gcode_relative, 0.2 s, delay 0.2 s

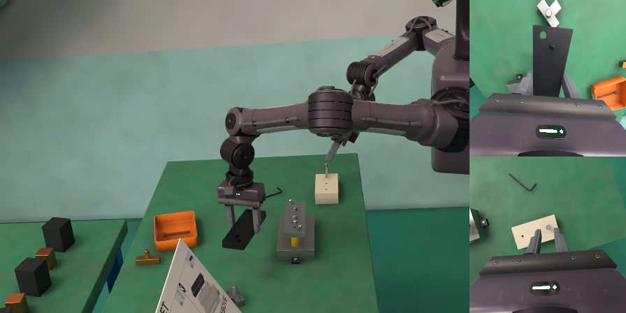R 473 -215 117, 46 1 -89, 3 -100 0, 26. L 568 301 140, 0 0 -100, 100 0 0, 56. Base. Camera -62 1782 1053, 36 -84 -41, -93 -35 -9

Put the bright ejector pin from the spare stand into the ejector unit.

T1 G91 G1 X3.9 Y0.1 Z-9.4
T2 G91 G1 X-0.3 Y0.0 Z0.2 A0.0 B0.0 C0.0 S45.7
